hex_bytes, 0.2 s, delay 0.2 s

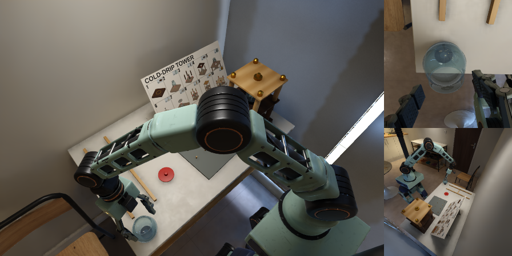R -152 790 226, 29 94 -17, 50 0 87, 82. Base. Camera 914, 1 80 60, 100 -1 0

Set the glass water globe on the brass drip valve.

80F7FF825800800800670800800800
